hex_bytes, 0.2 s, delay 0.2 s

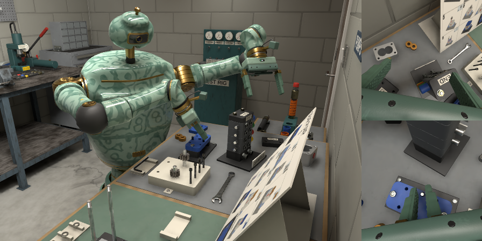R 82 428 978, 56 82 6, 11 0 -99, 15. L 289 262 961, 14 82 -56, -97 -1 -26, 110. Base. Camera 506, 0 35 93, 100 0 0

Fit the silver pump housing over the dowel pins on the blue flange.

80A802800800800800FE1800800800800800800000800800800
